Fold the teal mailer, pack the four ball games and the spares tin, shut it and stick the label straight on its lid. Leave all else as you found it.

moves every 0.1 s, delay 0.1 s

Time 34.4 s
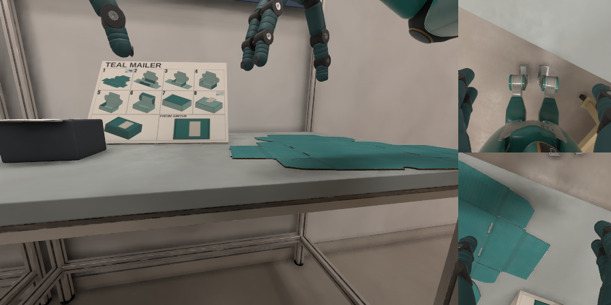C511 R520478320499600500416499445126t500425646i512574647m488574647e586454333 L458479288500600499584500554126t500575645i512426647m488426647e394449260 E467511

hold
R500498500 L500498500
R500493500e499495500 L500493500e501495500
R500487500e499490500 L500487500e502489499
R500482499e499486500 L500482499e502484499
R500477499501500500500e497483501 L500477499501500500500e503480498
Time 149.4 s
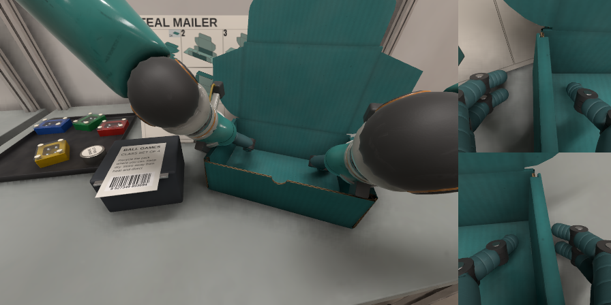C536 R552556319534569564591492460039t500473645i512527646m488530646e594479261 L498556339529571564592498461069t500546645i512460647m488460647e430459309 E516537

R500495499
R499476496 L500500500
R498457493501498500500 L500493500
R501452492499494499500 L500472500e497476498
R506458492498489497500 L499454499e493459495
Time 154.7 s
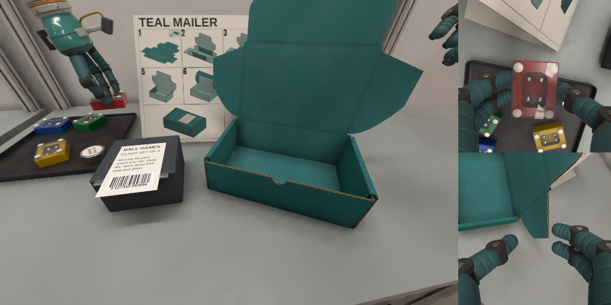C536 R568503319473585545544469584038t500472645i512527646m488527646e615428228 L431532354519598508534501406044t500531645i512469647m488469646e387441290 E516537

L545495466499486500500e511482501
L545494467499486499500
L545495469499486499500e516491507
L547497471499486500500e522492511
L549498475500486500500e532490514
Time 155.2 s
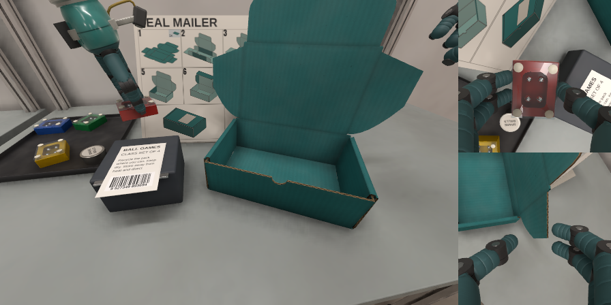C536 R568502319473585545544469584038t500472645i512527646m488527646e615428229 L455529336517598512557500418044t500531645i512469647m488469646e394432291 E516537

L552497479500486500500
L553498481499485500500
L553500483499485500500
L554500484500485499500e554494511
L554500484500485499500e556495507
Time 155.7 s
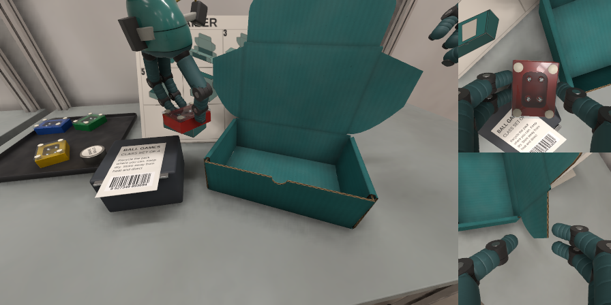C536 R568503319473585545544469584038t500472645i512527646m488527646e615428228 L483528325513598515577500436044t500531645i512469647m488469646e416428299 E516537

L554499485500486500500e555498504
L554500485500486500500e555501501
L553503484500485500500e555505498
L548509486500487499500e551510496
L533527490500491499500
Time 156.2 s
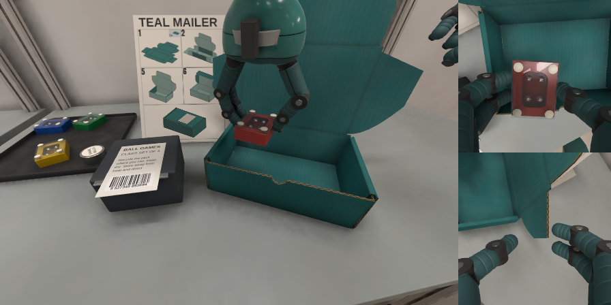C536 R568503319473585545544469584038t500472645i512527646m488527646e615428228 L512529316508598519591501459044t500531645i512469647m488469646e446427301 E516537

L516546495500495500500
L505555499
L501551500500500499500
L499536500
L500519500
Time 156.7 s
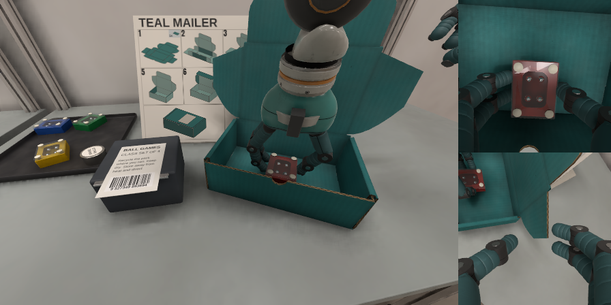C536 R568503319473585545544469584038t500472645i512527646m488527646e614428228 L521551313506598519594500467044t500531645i512469647m488469646e462443302 E516537

L500507500
hold
hold
hold
L499503500t500491499i500508499m500508499
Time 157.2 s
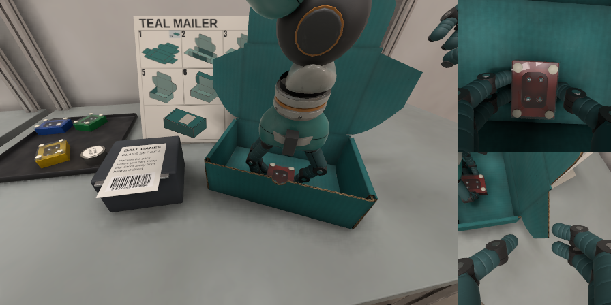C536 R568503319473585545544469584038t500472645i512527646m488527646e615428229 L522555313507598520594500467044t500531645i512469647m488469646e463446303 E516537

L499498500t500497500i500503500m500502500
L499478500t500501500i500499500m500499500e496482498
L499456500t500502500i500498500m500498500
L495445502500498500500t500503500i500496500m500497500
L487450503500495501500t500504500i500495500m500496500
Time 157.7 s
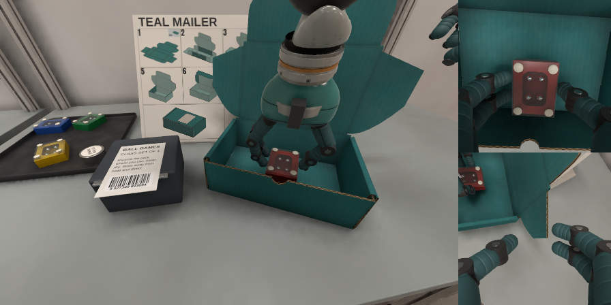C536 R568502319473585545544469584038t500472645i512527646m488527646e615428228 L521543314507598520595500467049t500534645i512467647m488467647e460439302 E516537

L473468507500489501500t500510500i500490500m500490500
L460486511499484500500e470482499
L454497514499481500500
L453499514500481500500
L453501513500481501500
